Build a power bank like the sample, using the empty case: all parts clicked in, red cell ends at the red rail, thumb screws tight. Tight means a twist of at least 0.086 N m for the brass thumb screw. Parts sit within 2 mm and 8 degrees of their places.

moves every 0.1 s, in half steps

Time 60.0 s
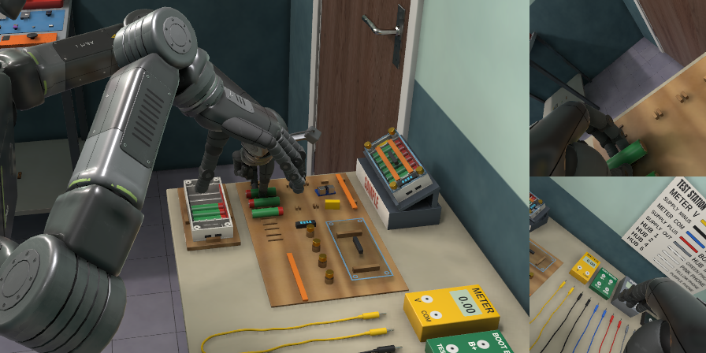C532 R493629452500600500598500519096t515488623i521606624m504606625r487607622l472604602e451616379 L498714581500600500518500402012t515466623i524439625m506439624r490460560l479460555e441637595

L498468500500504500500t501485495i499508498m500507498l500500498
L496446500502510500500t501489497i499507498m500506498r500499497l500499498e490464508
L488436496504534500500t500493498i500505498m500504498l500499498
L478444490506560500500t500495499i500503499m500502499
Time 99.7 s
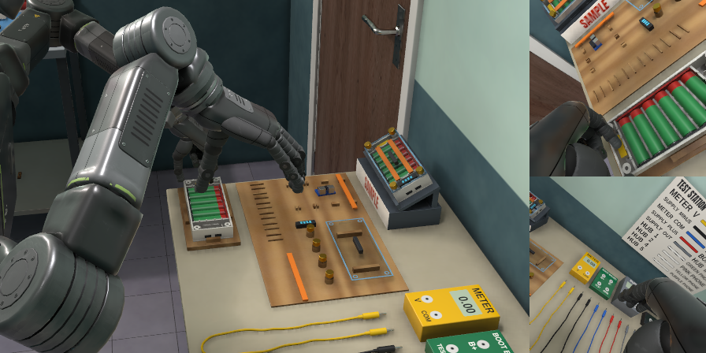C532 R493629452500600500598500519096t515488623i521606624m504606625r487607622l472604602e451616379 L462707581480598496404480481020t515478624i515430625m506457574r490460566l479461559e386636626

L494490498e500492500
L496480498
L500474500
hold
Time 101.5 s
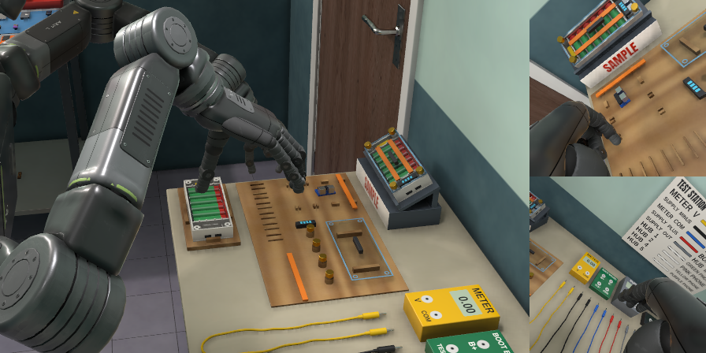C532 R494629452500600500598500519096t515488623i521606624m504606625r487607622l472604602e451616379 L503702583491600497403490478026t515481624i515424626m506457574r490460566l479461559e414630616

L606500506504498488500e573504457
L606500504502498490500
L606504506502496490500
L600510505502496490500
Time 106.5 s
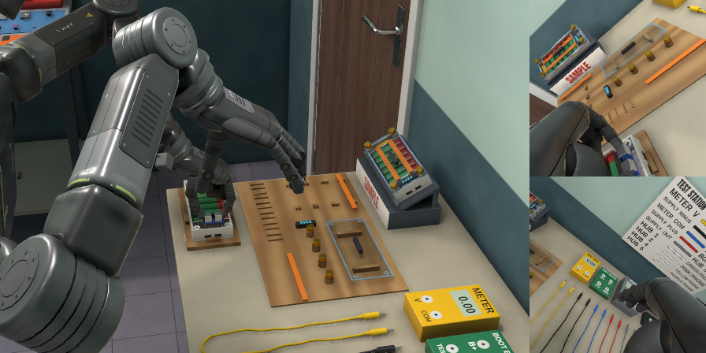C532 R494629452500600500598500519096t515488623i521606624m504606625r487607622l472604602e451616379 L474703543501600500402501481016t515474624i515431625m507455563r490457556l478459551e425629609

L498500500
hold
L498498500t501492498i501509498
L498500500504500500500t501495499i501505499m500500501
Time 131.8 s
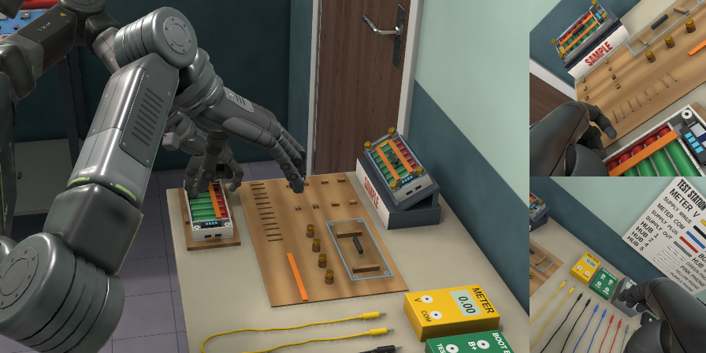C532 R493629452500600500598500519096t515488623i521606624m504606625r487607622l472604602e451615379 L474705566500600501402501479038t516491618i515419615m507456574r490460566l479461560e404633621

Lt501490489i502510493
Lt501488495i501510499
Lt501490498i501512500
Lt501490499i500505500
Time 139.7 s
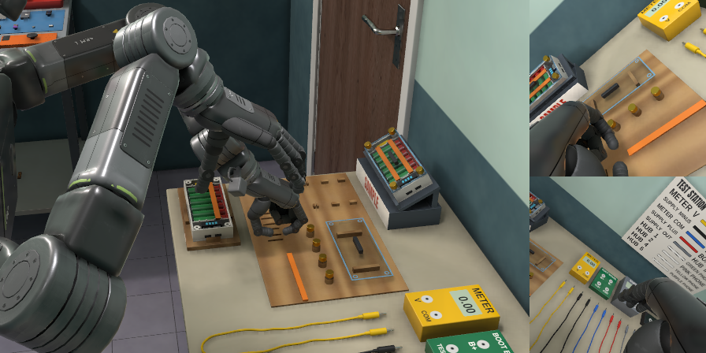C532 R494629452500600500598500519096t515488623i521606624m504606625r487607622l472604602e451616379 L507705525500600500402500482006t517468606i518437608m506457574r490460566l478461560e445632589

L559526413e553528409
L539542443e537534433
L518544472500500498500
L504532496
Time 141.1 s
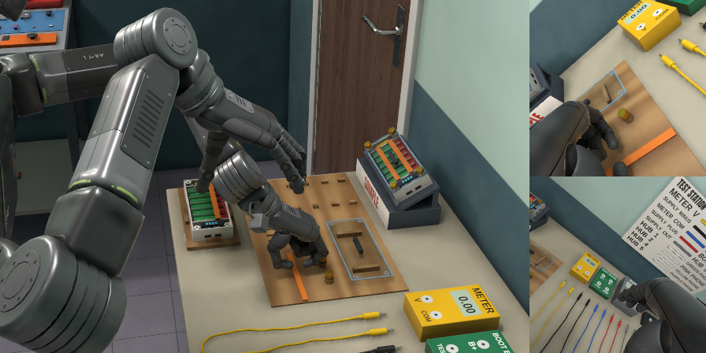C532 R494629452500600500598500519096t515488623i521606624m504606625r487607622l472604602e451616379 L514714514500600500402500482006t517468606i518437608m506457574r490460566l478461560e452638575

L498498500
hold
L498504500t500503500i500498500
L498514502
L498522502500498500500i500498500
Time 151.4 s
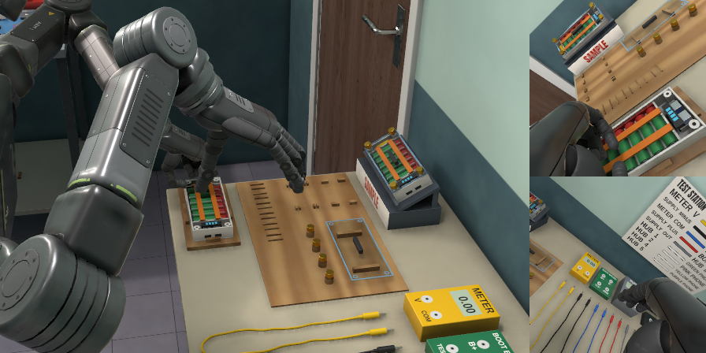C532 R493629452500600500598500519096t515488623i521606624m504606625r487607622l472604602e451616379 L463703564500600500402500482006t517468606i518438608m507457574r490460566l478461559e396634624

Lt501503505i499496506m499500505
Lt501515514i499483515m499496521
Lt500529517i501469516m498475542
Lt500534512i503465508m499451544
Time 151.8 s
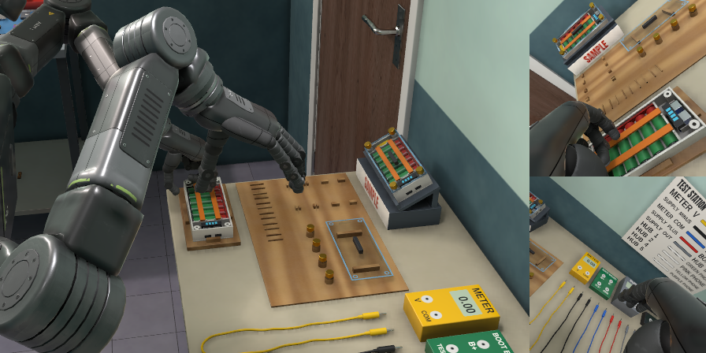C532 R493629452500600500598500519096t515488623i521606624m504606625r487607622l472604602e451616379 L463703564500600500402500482049t518490623i518411626m504443610r490460566l478461559e396634624

Lt499528503i505480502m500444526
Lt497515498i505490498m502466506
Lm502483499
Li502497499
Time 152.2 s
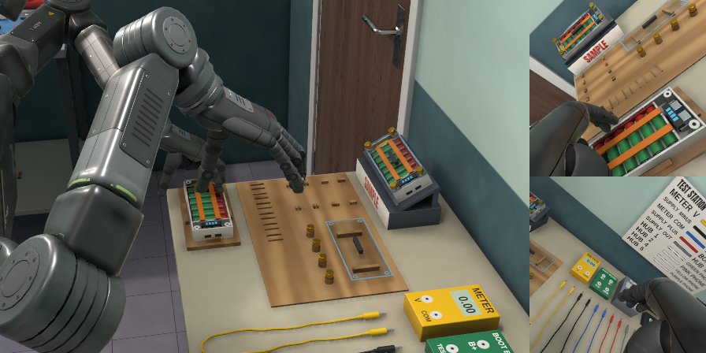C532 R493629452500600500598500519096t515488623i521606624m504606625r487607622l472604602e451616379 L463703564500600500402500482096t515511623i523395624m506396625r490460566l478461559e396634624

hold
L502498498t500498500i500507501m500504500
L522498490t500493501i500513501m500510500
L546498481t500488501i500514501m500512500
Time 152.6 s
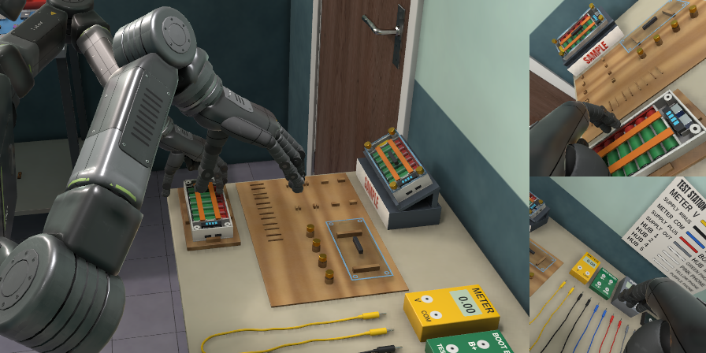C532 R493629452500600500598500519096t515488623i521606624m504606625r487607622l472604602e451616379 L464703563500600500402500482093t515508624i523402625m506399625r490460566l478461559e397633623

L574498469t500486501i500512500m500512500
L595498461t500488500i500512500m500512500e601478455
L605498458t500488500i500511500m500512500e603478447
L605498458t500488500i500512500m500512500
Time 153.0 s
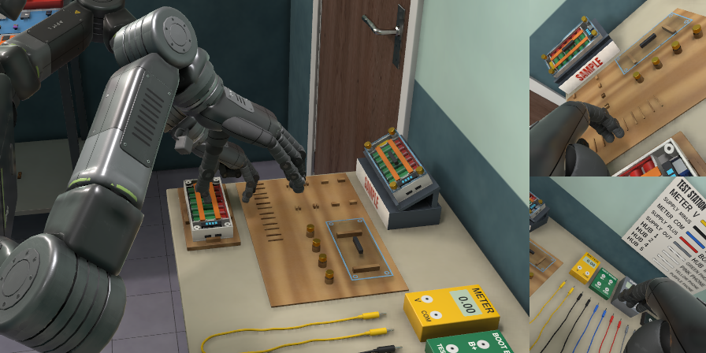C532 R494629452500600500598500519096t515488623i521606624m504606625r487607622l472604602e451616379 L481703557500600500402500482060t515492624i523418625m506415625r490460566l478461559e415629616

L603498457t500489500i500512500m500512500
L603496457t500490500i500512500m500512500
L603496459t500491500m500512500e575498437
L603496459t500490500i500505500m500505500e571500433
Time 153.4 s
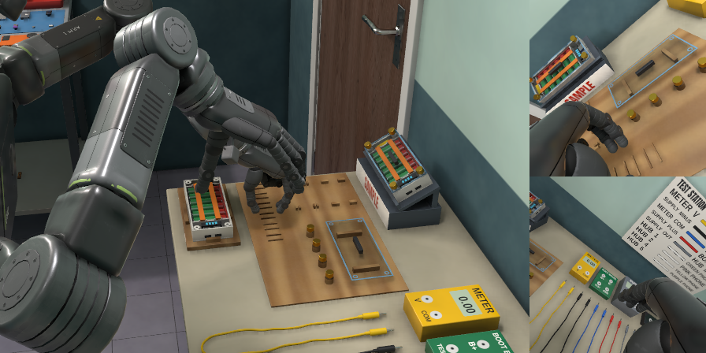C532 R494629452500600500598500519096t515488623i521606624m504606625r487607622l472604602e451616379 L504703547499600500402499482030t515477625i523433626m506432625r490460566l478461559e431629604

L603496459t500494500i500503500m500505500e567502429
L605496460t500496500
L603498459t500496499i500503499m500503499
L605498460t501486496i499507498m500507497r500499498l501500498
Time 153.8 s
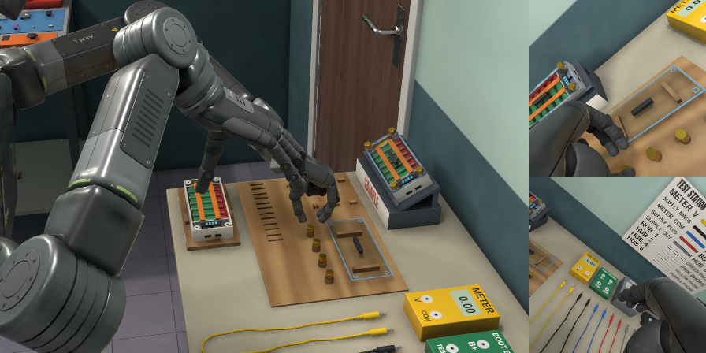C532 R494629452500600500598500519096t515488623i521606624m504606625r487607622l472604602e451616379 L525703539499600500402499482019t515470624i523437625m506436625r490460566l478461559e444631590

L603500459t500497499i500502499m500502499r499500500l501500500
L599502463t501493498i500503499m500503499r500500499l500500499e549528407
L572512473t499506502i501496501m500497502r500500501l500500501
L546518485r500500501
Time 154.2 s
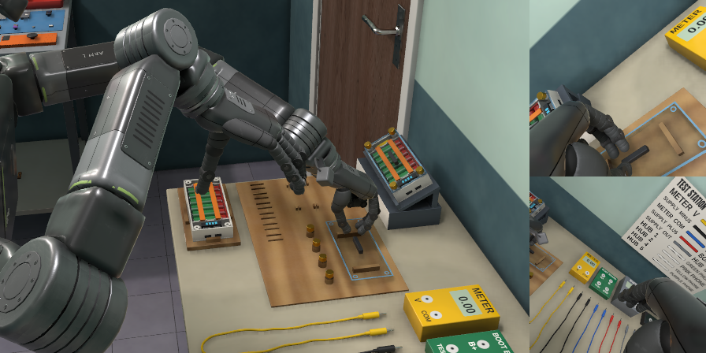C532 R494629452500600500598500519096t515488623i521606624m504606625r487607622l472604602e451616379 L542704532499600500402499482013t515467623i524438625m506438625r490460565l479461559e453636573

L520514496m500497501
hold
hold
L498498502
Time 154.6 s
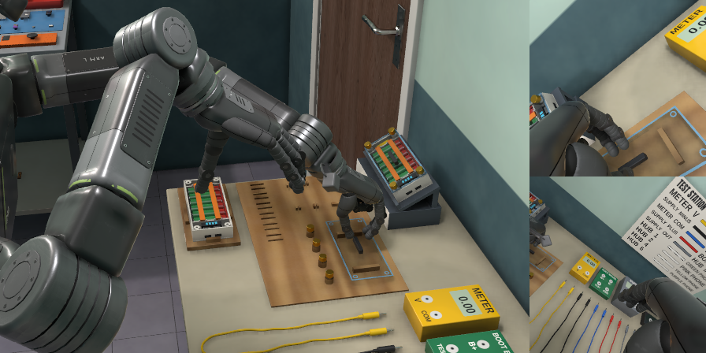C532 R493629452500600500598500519096t515488623i521606624m504606625r487607622l472604602e451616379 L543706532500600500402500482019t515470624i524436625m506436625r490460566l479461559e454638570

hold
L498504500
L498512502
L498520504
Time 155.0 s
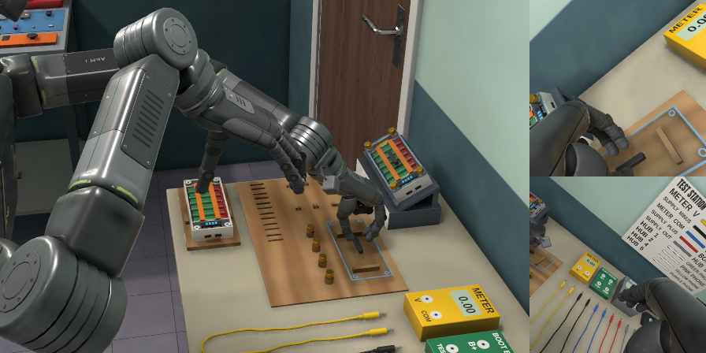C532 R494629452500600500598500519096t515488623i521606624m504606625r487607622l472604602e451616379 L544707531500600500402500482019t515470624i524436625m506436625r490460566l479461559e454639569

L498522504
L498518502
L498510500
L498504500
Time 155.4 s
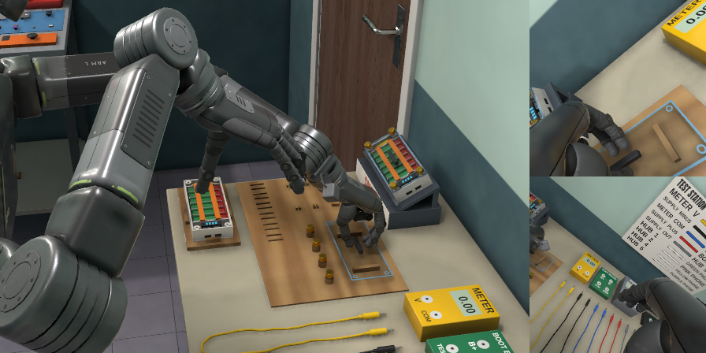C532 R494629452500600500598500519096t515488623i521606624m504606625r487607622l472604602e451616379 L544711532500600500402500482019t515470624i524436625m506436625r490460566l479461559e455641569

hold
hold
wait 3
L496496502
L496496504
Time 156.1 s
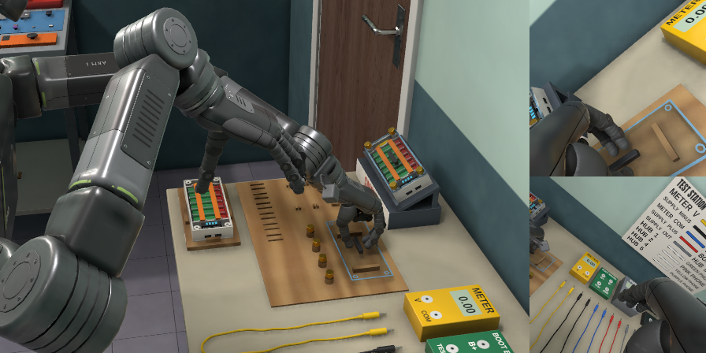C532 R494629452500600500598500519096t515488623i521606624m504606625r487607622l472604602e451616379 L544711531500600500402500482019t515470624i524436625m506436625r490460566l479461559e455642569

hold
hold
hold
Lt500497500i500502500m500502500
Lt500495500i500504500m500505500
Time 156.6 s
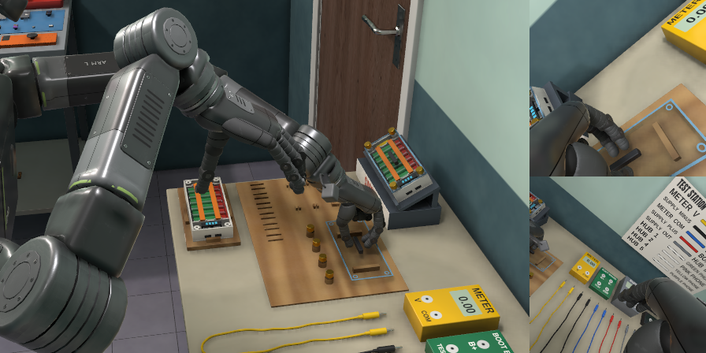C532 R494629452500600500598500519096t515488623i521606624m504606625r487607622l472604602e451616379 L543711532500600500402500482016t515469624i524437625m506437625r490460566l479461559e455641569

Lt500495500
Lt500495500i500504500m500505500
Lt500496500i500504500m500504500
Lt500499500i499500500m500501500
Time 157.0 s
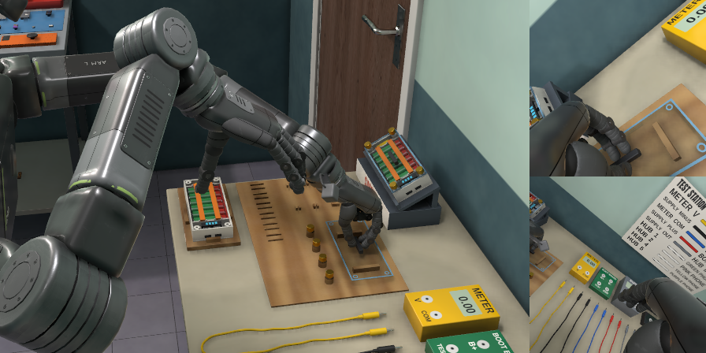C532 R494629452500600500598500519096t515488623i521606624m504606625r487607622l472604602e451616379 L543711532500600500402500482007t515464625i524442625m506442625r490460566l479461559e455641569

Lt501490497i499504499m500504498r500500499l500500499
Lt503479491i498509496m499509495r500500497l500500497
Lt503474488i498512495m499513493l501500497
Lt503477489m499512494r500500497l501499497
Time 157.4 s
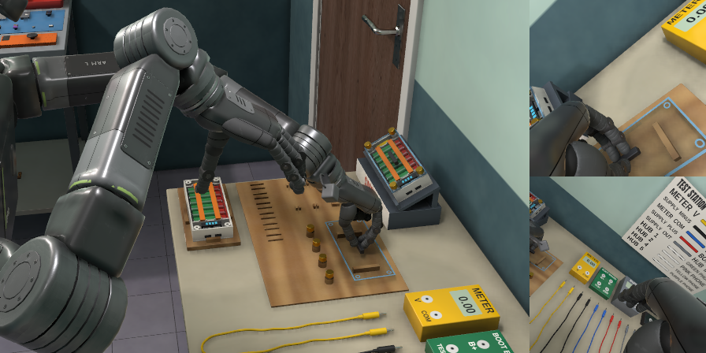C532 R494629452500600500598500519096t515488623i521606624m504606625r487607622l472604602e451616379 L543711532500600500402500482002t515460623i523443625m507443625r490460563l479461557e455641569

Lt503475488i498514494m499514493r500500497
L498494500l501499498
L498490502i498513495r500500497l500500498
L496470502t502477489i497512495m499513493l500500498
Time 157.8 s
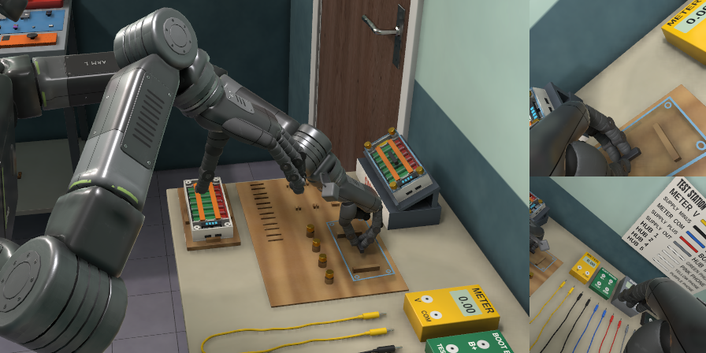C532 R494629452500600500598500519096t515488623i521606624m504606625r487607622l472604602e451616379 L543710532500600500402500482002t515460623i524444625m507444625r490460560l479460554e455641569

L488452506t502478490i497511496m499512494r500499497l500500498
L462438515t502480491i498510496m498511495l500499498e481452542
L432442529t502481492m498510495e467446570
L407460541i499506498m499506498r500499499l500499499e455450585
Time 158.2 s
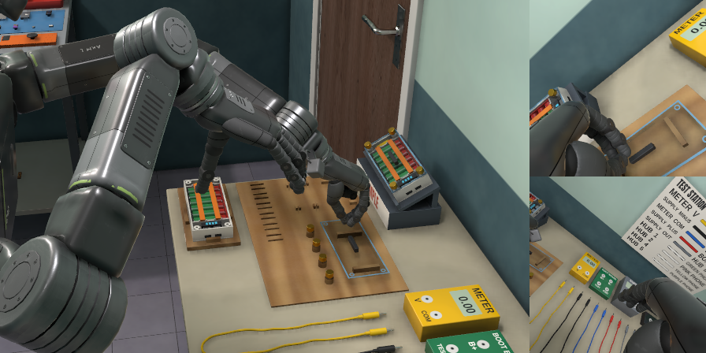C532 R494629452500600500598500519096t515488623i521606624m504606625r487607622l472604602e451616379 L535700535501600500402501482000t515454621i523447623m506448623r490459557l478459552e451633577

L397484545t502489495i499505498m500505498l500499499e447468589
L391496544t500507503i500496502m500497502r500501509l501502508e441476587
L391500544t499508503i500498501m500496502r500501509l501502508e439484581
L391500544i500499501e435488577
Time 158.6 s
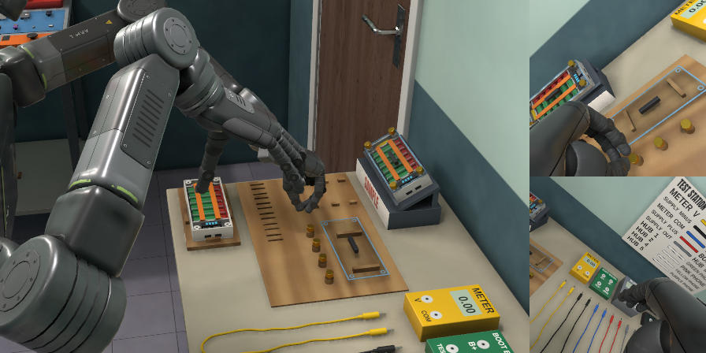C532 R494629452500600500598500519096t515488623i521606624m504606625r487607622l472604602e451616379 L515699544501600500402501482000t515460624i523444625m506445625r490460565l479461558e440628594

L391500546l500500502e431492573
L391500546e427496569
L391500546e423498565
L391500544e419502561
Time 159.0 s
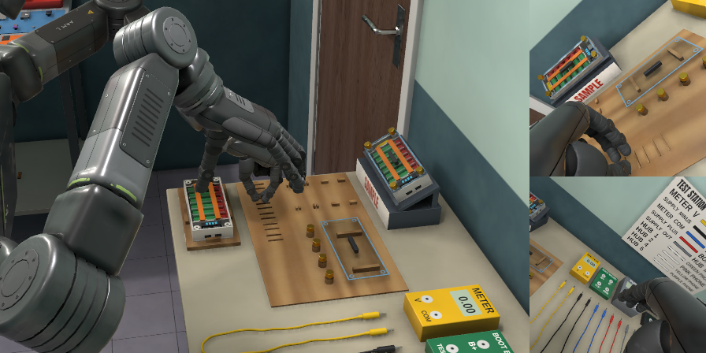C532 R493629452500600500598500519096t515488623i521606624m504606625r487607622l472604602e451616379 L495699553501600500402501482002t515462624i523445625m506444625r490460566l479461560e426627608

L391502544e413506559
L393502544
L399504543
L422512531
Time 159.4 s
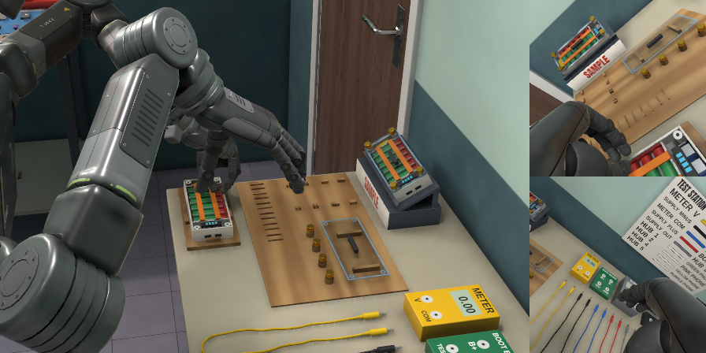C532 R493629452500600500598500519096t515488623i521606624m504606625r487607622l472604602e451616379 L475699561501600500402501482002t515462624i523445625m506444625r490460566l479461560e408629619

L450520519
L476518508
hold
hold
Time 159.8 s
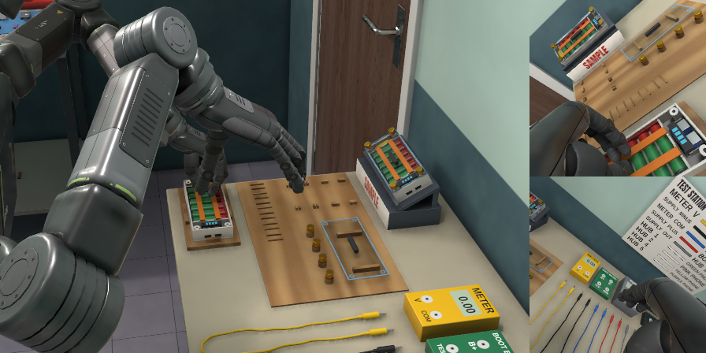C532 R493629452500600500598500519096t515488623i521606624m504606625r487607622l472604602e451616379 L470702563500600500402500482002t515462624i523445625m506444625r490460566l479461560e402632622

hold
L500496500498500500500
hold
hold
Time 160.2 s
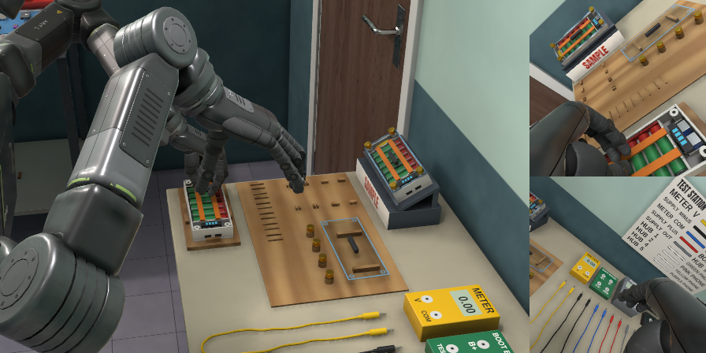C532 R493629452500600500598500519096t515488623i521606624m504606625r487607622l472604602e451616379 L470702563500600499402500482002t515462624i523445625m506444625r490460566l479461560e402632622

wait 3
L498500498
hold
hold
L500498500
hold
hold
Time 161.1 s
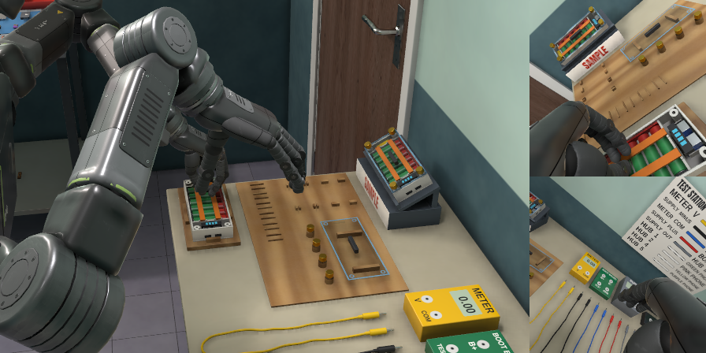C532 R493629452500600500598500519096t515488623i521606624m504606625r487607622l472604602e451616379 L471702563500600499402500482002t515462624i523445625m506444625r490460566l479461560e402632622

L522498488t500506500i500494500m500494500
L546498479t500509500i500492500m500492500
L577498465i500493500e585480459
L593500459502498500500
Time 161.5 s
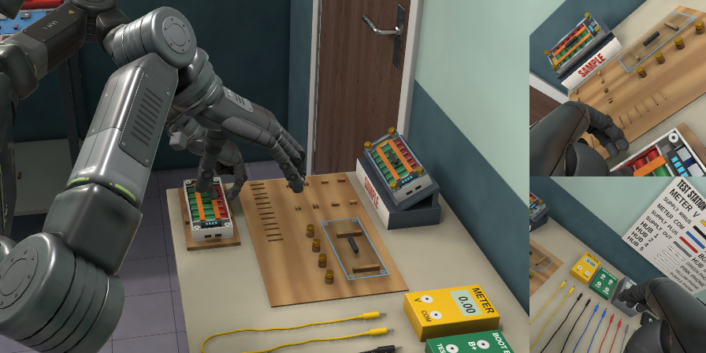C532 R493629452500600500598500519096t515488623i521606624m504606625r487607622l472604602e451616379 L481702558500600499402500482018t515470624i523437625m506437625r490460566l479461560e411630618

L605498456
L605498454
L603496453e583496435
L603496453e579496429
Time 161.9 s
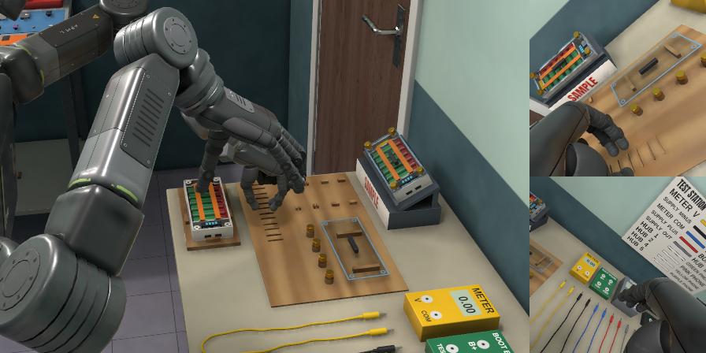C532 R494629452500600500598500519096t515488623i521606624m504606625r487607622l472604602e451616379 L499703550499600500402499481019t515471624i523437625m506436625r490460566l479461560e429629606

L603496455500498498500
L605496456
L603500455
L605498456
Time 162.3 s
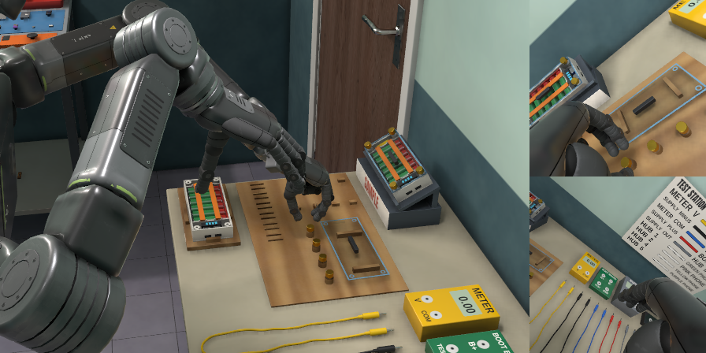C532 R494629452500600500598500519096t515488623i521606624m504606625r487607622l472604602e451616379 L522703540499600500402499480019t515471624i523436625m506436625r490460566l479461560e443630591

L605500458500498498500e559520407
L601502459
L574512469
L544520481
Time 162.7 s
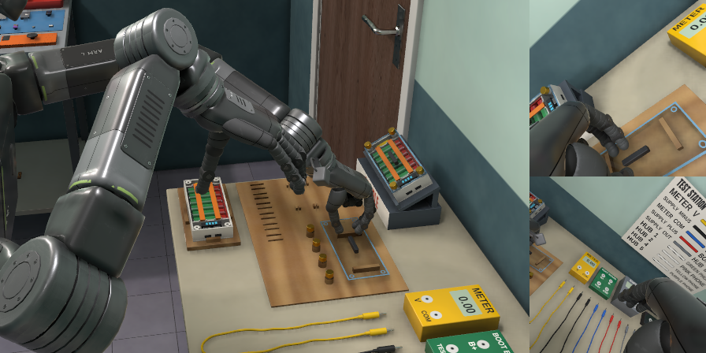C532 R494629452500600500598500519096t515488623i521606624m504606625r487607622l472604602e451616379 L540704532499600500402499479019t515471624i523436625m506436625r490460566l479461560e453635574

L520516494
hold
hold
hold
hold
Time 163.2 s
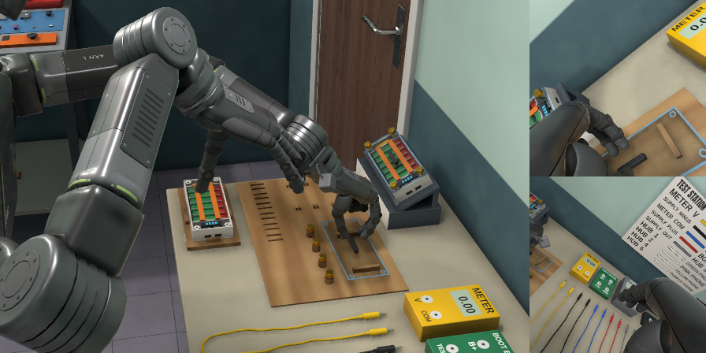C532 R493629452500600500598500519096t515488623i521606624m504606625r487607622l472604602e451616379 L541706532500600500402500479019t515471624i523436625m506436625r490460566l479461560e454638571

L498498502
hold
L496498504
hold
hold
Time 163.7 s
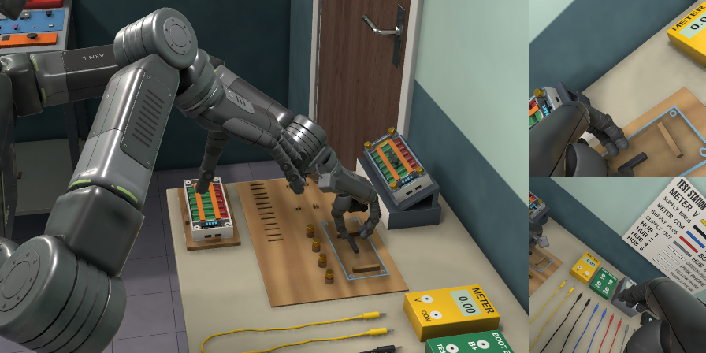C532 R494629452500600500598500519096t515488623i521606624m504606625r487607622l472604602e451616379 L541706532500600500402500479019t515471624i523436625m506436625r490460566l479461560e454637571

hold
L498506502
L500516502502498502500
L498522502
L498520500500500500500
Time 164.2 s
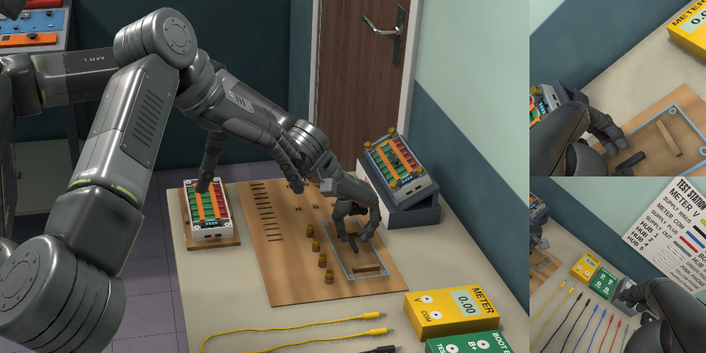C532 R494629452500600500598500519096t515488623i521606624m504606625r487607622l472604602e451616379 L541709532499600501402499478019t515471624i523436625m506436625r490460566l479461560e454639570

L498516500
L498508502
L498502502
hold
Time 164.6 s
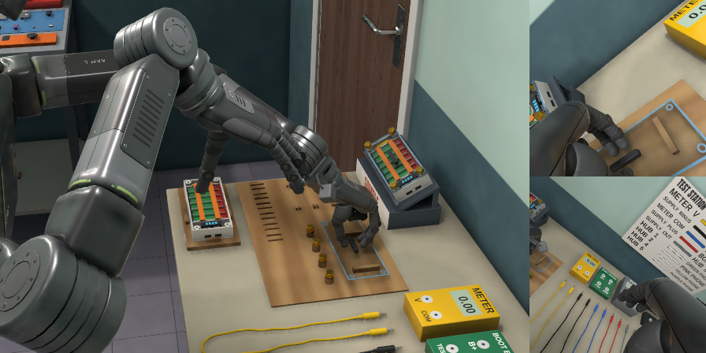C532 R494629452500600500598500519096t515488623i521606624m504606625r487607622l472604602e451616379 L541711532500600500402500479019t515471624i523436625m506436625r490460566l479461560e454641570

hold
hold
Lt500496500i500504500m500505500
hold
Lt500496500i500504500m500505500
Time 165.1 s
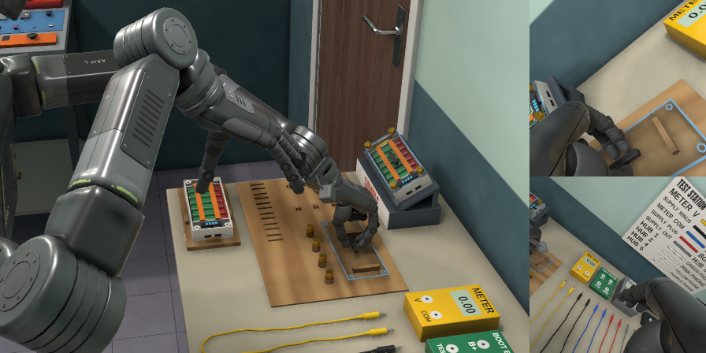C532 R494629452500600500598500519096t515488623i521606624m504606625r487607622l472604602e451616379 L541711532500600500402500479012t515467624i523440625m506441625r490460566l479461560e454641570

Lt500497500i500505500m500504500
Lt500497500
Lt500497500
Lt501494498i500503499m500503498
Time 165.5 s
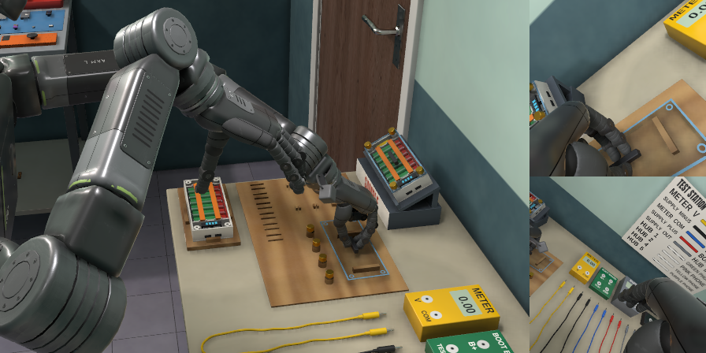C532 R494629452500600500598500519096t515488623i521606624m504606625r487607622l472604602e451616379 L541711532500600500402500479006t515465624i524444625m506443625r490460566l479461560e454641570

Lt502482493i498509496m499509495r500500498l500500498
Lt503473488i497514494m499514493r500500497
Lt503475489i497512495m499513494l501500497
Lt503475489i498513495m499513494r500500497
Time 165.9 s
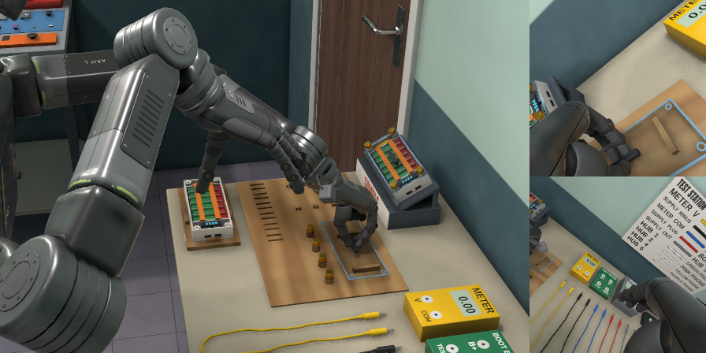C532 R494629452500600500598500519096t515488623i521606624m504606625r487607622l472604602e451616379 L541712532500600500402500479002t515462623i523445625m507445625r490460563l479461557e454641570

Lt503476489m498512494r500500497l501499497
Lt502478491i498511496m498511495
L498494502t502481492i497509496m499509495r500500497l500500498
L498488502t502484494i498508497m500508496l500500498
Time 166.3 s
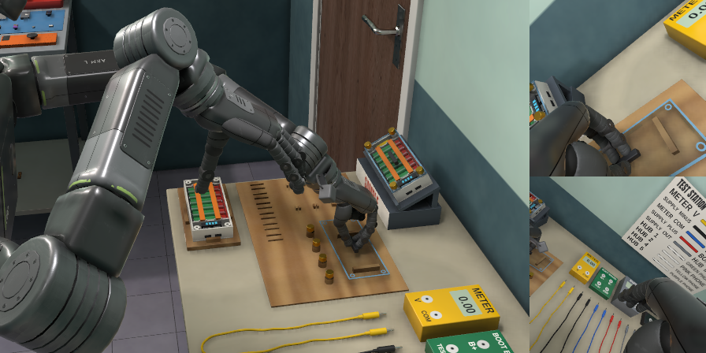C532 R494629452500600500598500519096t515488623i521606624m504606625r487607622l472604602e451616379 L541711532500600500402500479003t515463623i523445625m506445625r491460559l479460554e454641570

L498480502t502486495i499507497m500507497r499499497l500500498
L498480500t501487495m500506497l500499498
L496486500t501488496i499506497
Li499506498m500506497r500499499l500499499
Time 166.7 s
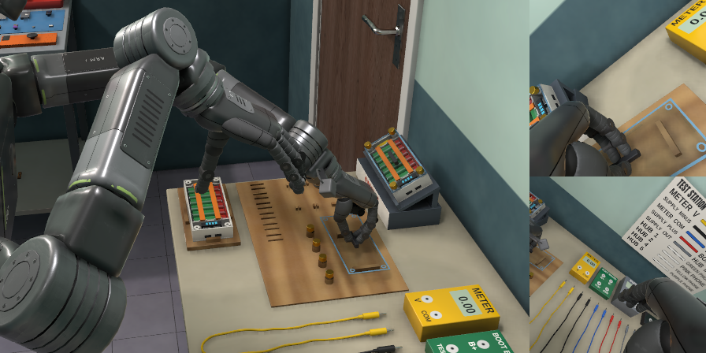C532 R494629452500600500598500519096t515488623i521606624m504606625r487607622l472604602e451616379 L541709532500600500402500479003t515463624i524445625m506445625r490459557l479459552e454639571

Lt501486495i498507497m500507496
Lt501484494i498508497m500508496r500499499l500499499
L498494502t501483494r500499499
L494474504t502482493i499509497m499509496r500499499
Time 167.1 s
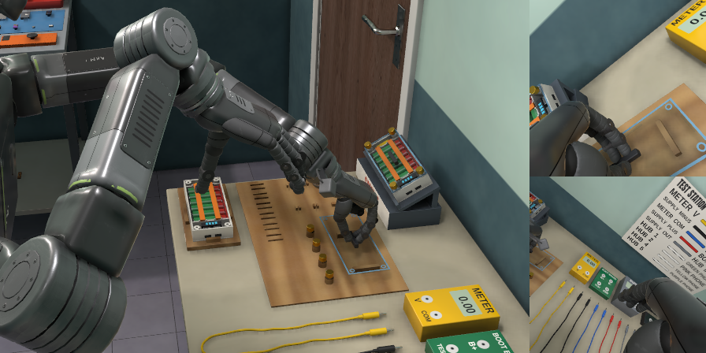C532 R494629452500600500598500519096t515488623i521606624m504606625r487607622l472604602e451616379 L541708532500600500402500479003t515463624i523445625m507445625r490458556l478458551e454639571

L484454508e494468516
L452448521e477450548
L417458537t501484494i498508497m499508496
L393474546500502500500t501485495i498507497
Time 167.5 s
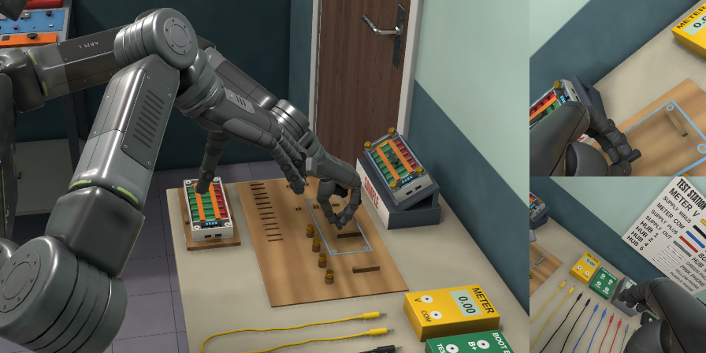C532 R494629452500600500598500519096t515488623i521606624m504606625r487607622l472604602e451616379 L534700535500600501402500479003t515463624i524445625m506445625r490457556l478458551e450631580

L383488550t501486495
L381496550500502500500t501487496m499507497
L381498550502502500500i498506498e431482581
L383498548m500506497
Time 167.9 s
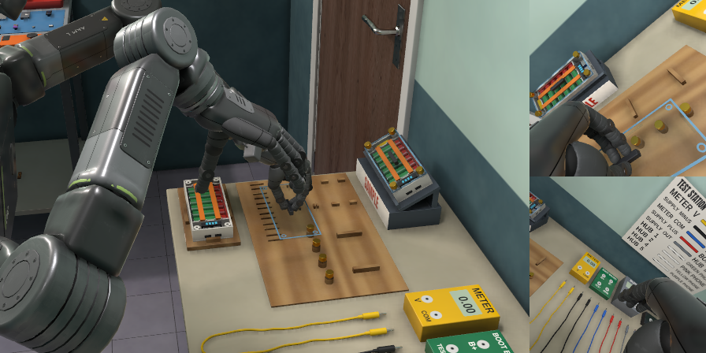C532 R494629452500600500598500519096t515488623i521606624m504606625r487607622l472604602e451616379 L509699546501600501402502480003t515463624i523445625m506445625r490457556l478458551e437627598

L383498550500502500500t501487496
L381500550500502500500t501489496i499506498m500505498
L381500550t501490497i499505498e407504569
L381502548502502500500t500491497e403506561
